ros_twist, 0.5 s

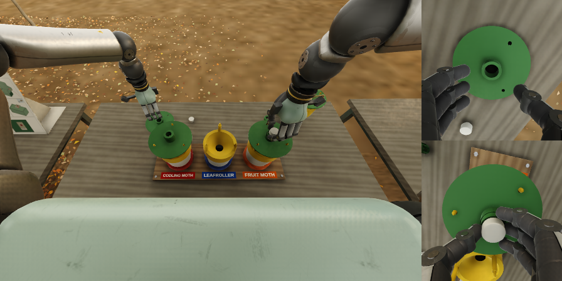R 384 -214 232, -3 1 -100, -96 -27 3, 24, tips 0 -20 145, 23 14 145, 0 22 146, -23 16 145. L 595 282 90, 0 0 -100, 94 34 0, 56, tips 0 38 145, 23 -36 146, 0 -36 146, -23 -36 147. Base. Head 0 60. Camera 120 0 627, 50 0 -87, 0 -100 0

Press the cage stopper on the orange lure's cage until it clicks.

right_twist: {linear: {x: 0.000, y: -0.001, z: -0.004}, angular: {x: 0.00, y: 0.00, z: 0.00}}
right_gripper: {position: 0.010}
right_thumb: {thumb_x: 0.000, thumb_y: -0.005, thumb_z: 0.001}
right_index: {index_x: 0.000, index_y: 0.002, index_z: 0.002}
right_middle: {middle_x: 0.000, middle_y: 0.014, middle_z: 0.006}
right_ring: {ring_x: 0.000, ring_y: 0.001, ring_z: 0.003}
left_twist: {linear: {x: 0.001, y: 0.000, z: 0.000}, angular: {x: 0.00, y: 0.00, z: 0.00}}
left_gripper: {position: 0.056}
left_thumb: {thumb_x: 0.000, thumb_y: 0.000, thumb_z: 0.000}
left_index: {index_x: 0.000, index_y: 0.000, index_z: 0.000}
left_middle: {middle_x: 0.000, middle_y: 0.000, middle_z: 0.000}
left_ring: {ring_x: 0.000, ring_y: 0.000, ring_z: 0.000}
cmd_vel: {linear: {x: 0.000, y: 0.000}, angular: {z: 0.000}}
head: {pan: 0.00, tilt: 0.00}
